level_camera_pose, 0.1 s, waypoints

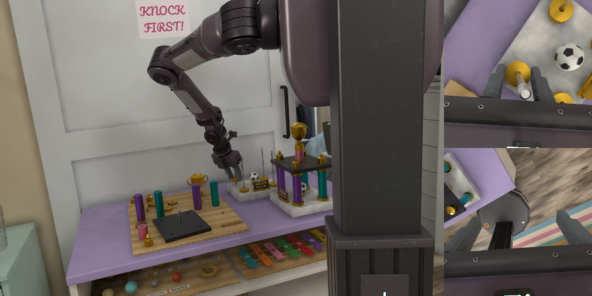R 494 124 1095, 0 100 0, 99 0 -12, 110. L 16 396 1316, 29 91 31, 74 0 -68, 37. Base. Camera 459, -2 21 98, 100 9 0
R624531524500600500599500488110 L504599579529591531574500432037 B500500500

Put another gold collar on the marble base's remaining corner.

L504603579528591531574500432029
